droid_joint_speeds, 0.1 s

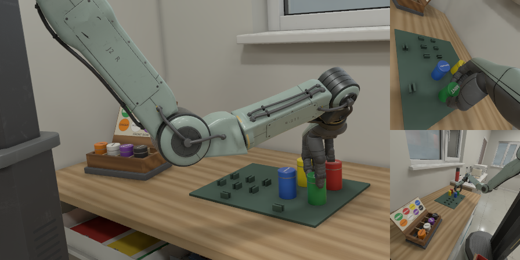R joints 48 25 79 35 -92 -67, 550 -338 876, 0 0 -100, 91 42 0, 40, tips 20 25 149, 31 84 150, 8 83 151, -14 48 79. Torso joints 692. Base. Camera -542 -577 1274, 87 44 -23, 43 -90 -8

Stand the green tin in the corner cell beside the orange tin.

[0.00, 0.01, 0.05, 0.00, -0.05, 0.04, 0.79, 0.000, 0.067, -0.009, -0.003, -0.017, -0.007, 0.000, -0.016, -0.011, 0.000, 0.000, -0.021, 0.000, 0.000, 0.000, 0.00]
